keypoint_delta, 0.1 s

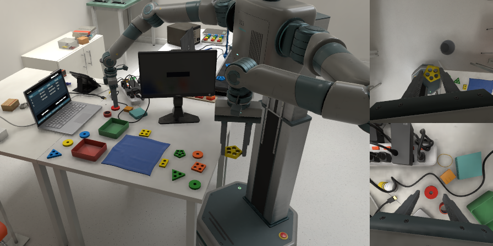R -404 923 1648, 0 100 0, 32 0 -95, 77. L 151 613 788, 0 100 0, -100 0 10, 53. Base. Camera 970, 0 54 84, 100 0 0

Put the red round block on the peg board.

R500525500 L499500500511500499491500501 B500500500
